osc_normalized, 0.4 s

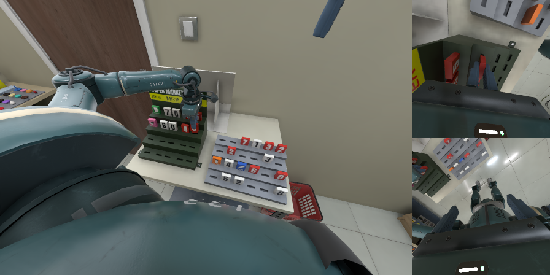R 288 -3 539, 0 0 -100, 0 -100 0, 110. L 428 364 149, 1 -1 -100, -92 -39 0, 11. Base. Head 37 47. Camera 93 48 557, 55 41 -73, 60 -80 0

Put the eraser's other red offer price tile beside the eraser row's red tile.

[0.000, 0.000, 0.000, 0.000, 0.000, 0.000, -1.00, -0.001, 0.001, -0.045, 0.000, 0.000, 0.000, 1.00, 0.000, 0.000, 0.000, 0.000, 0.000]
